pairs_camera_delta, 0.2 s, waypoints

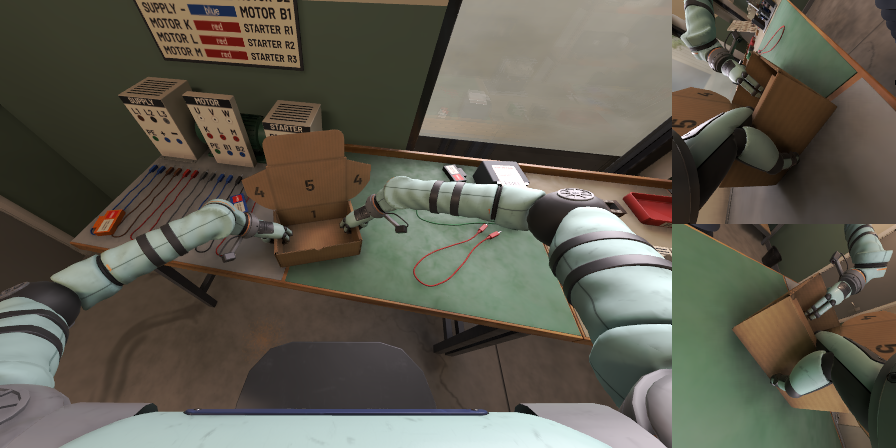R 51 18 685, -5 38 92, -98 15 -11, 3, tips 12 32 103, 17 48 104, 3 48 103. L -164 51 661, 0 38 92, -98 17 -7, 7, tips 13 -29 104, 18 -48 104, 4 -50 104. Base. Head 0 50. Camera 1431, 0 -59 -80

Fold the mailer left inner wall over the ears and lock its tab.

R: position x=+0 y=+1 z=+2 rotation rx=+0.0 ry=-0.2 rz=+0.0 grip=-3 thumb thumb_x=+5 thumb_y=+30 thumb_z=-18 index index_x=-1 index_y=-18 index_z=-9 middle middle_x=+1 middle_y=-8 middle_z=-4 | L: position x=+1 y=-1 z=+1 rotation rx=+0.3 ry=+0.1 rz=+0.0 grip=-7 thumb thumb_x=+0 thumb_y=-4 thumb_z=-1 index index_x=+0 index_y=-1 index_z=+0 middle middle_x=+0 middle_y=+0 middle_z=+1
